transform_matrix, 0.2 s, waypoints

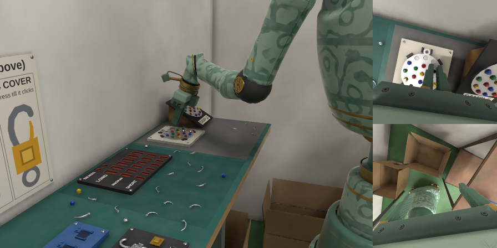R 479 -267 153, 0 0 -100, 0 -100 0, 110. L 473 438 50, 21 31 -93, 81 -58 -1, 8. Base. Camera -585 639 392, 93 -21 -31, -22 -97 -1
right matrix: 1.000 0.000 0.000 0.479 0.000 -1.000 0.000 -0.267 0.000 0.000 -1.000 0.153; gripper: 0.110
left matrix: 0.541 0.814 0.211 0.473 0.753 -0.580 0.309 0.438 0.374 -0.009 -0.927 0.050; gripper: 0.008
base: 0.000 0.000 0.000

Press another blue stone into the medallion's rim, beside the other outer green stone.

left matrix: 0.539 0.812 0.221 0.484 0.756 -0.583 0.299 0.436 0.372 0.006 -0.928 0.046; gripper: 0.000
